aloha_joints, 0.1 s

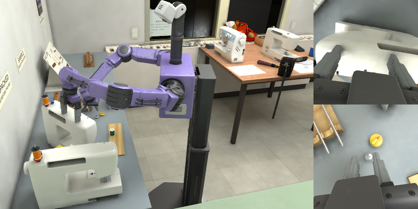R joints 100 10 47 70 68 98 -63, 563 -182 85, -2 -51 -86, -100 2 1, 30. L joints 117 43 66 92 73 100 -112, 562 224 282, 10 5 -99, 81 -58 5, 94. Torso joints 826. Base. Camera 113 1308 973, 2 -87 -49, -100 -3 2
[2.049, 0.751, 1.156, 1.599, 1.269, 1.747, -1.951, 1.00, 1.738, 0.166, 0.825, 1.224, 1.182, 1.713, -1.100, 0.32, 0.826, 0.000, 0.000, 0.000]

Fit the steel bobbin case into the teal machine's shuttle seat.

[2.049, 0.751, 1.157, 1.599, 1.269, 1.748, -1.950, 1.00, 1.692, 0.138, 0.820, 1.141, 1.195, 1.744, -1.059, 0.32, 0.826, 0.000, 0.000, 0.000]
